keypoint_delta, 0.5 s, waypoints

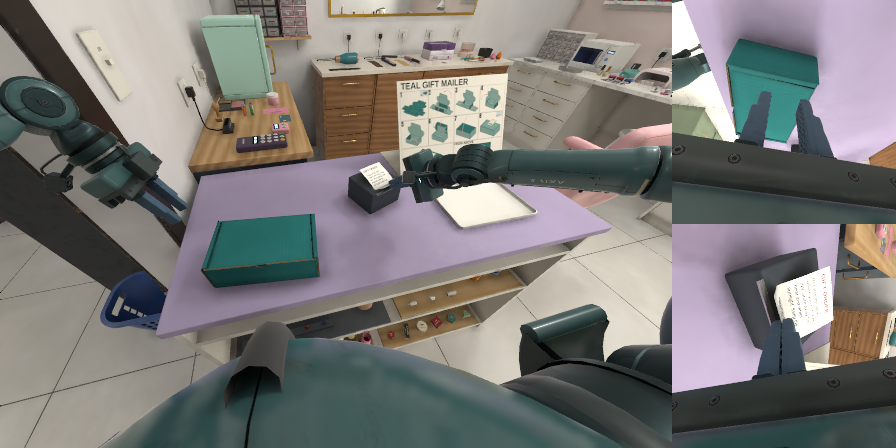R 158 356 500, -46 64 62, -37 -77 52, 0. L -315 298 326, 38 92 4, -11 0 99, 28. Base. Head -14 46. Camera 458, 0 72 70, 100 0 0

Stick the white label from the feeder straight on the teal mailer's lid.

R466403546502505498498498502 L501500500499500500499500500 B500500500
